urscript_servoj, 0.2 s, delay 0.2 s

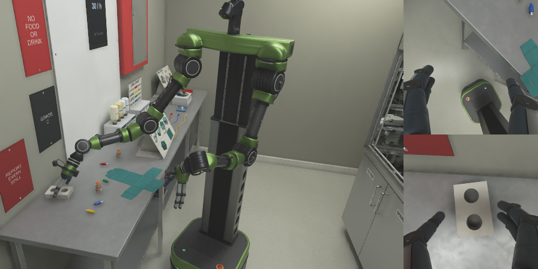R joints 32 32 51 33 -45 94, 669 -578 896, 21 -40 -89, -88 -47 0, 95, tips 0 -57 145, 12 56 147, -12 56 147. L joints -15 12 99 50 -102 80, 527 -15 996, 23 -26 -94, -56 -83 9, 126, tips 0 75 145, 12 -74 147, -12 -74 147. Torso joints 735. Base. Camera 1428 547 1780, -82 -40 -41, -47 88 7
servoj([0.5609, 0.5498, 0.8940, 0.5692, -0.7861, 1.6479]) # right
rq_move(62) # right
set_thumb([0.000, -0.057, 0.145]) # right
set_index([0.012, 0.056, 0.147]) # right
set_middle([-0.012, 0.056, 0.147]) # right
servoj([-0.2685, 0.2035, 1.7195, 0.8731, -1.7789, 1.3912]) # left
rq_move(0) # left
set_thumb([0.000, 0.075, 0.145]) # left
set_index([0.012, -0.074, 0.147]) # left
set_middle([-0.012, -0.074, 0.147]) # left
set_torso([0.735])
set_base([0.000, 0.000, 0.0000])

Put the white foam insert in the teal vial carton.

servoj([0.5731, 0.5905, 0.7434, 0.6615, -0.6942, 1.4900]) # right
set_index([0.012, 0.056, 0.146]) # right
set_middle([-0.012, 0.056, 0.146]) # right
set_base([0.000, 0.000, -0.0001])
